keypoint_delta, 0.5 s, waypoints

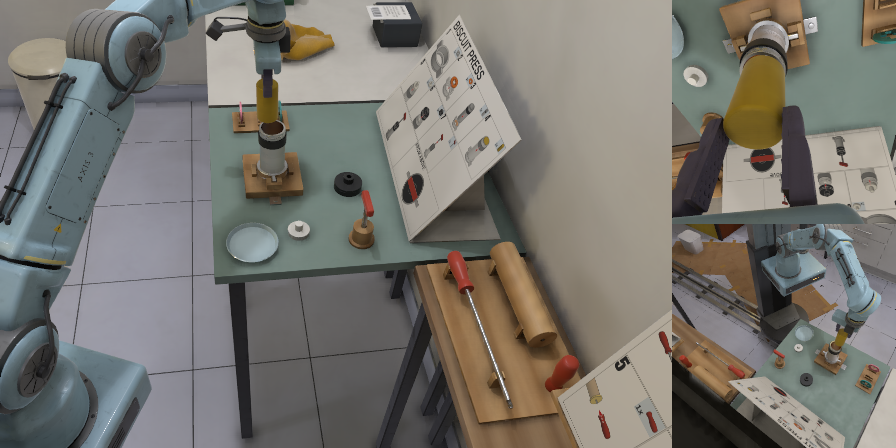R -79 652 965, 0 100 0, -15 0 99, 40. Base. Camera 1690, 6 74 67, 100 -8 0

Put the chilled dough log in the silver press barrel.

R509512495503500505498500495 B500500500
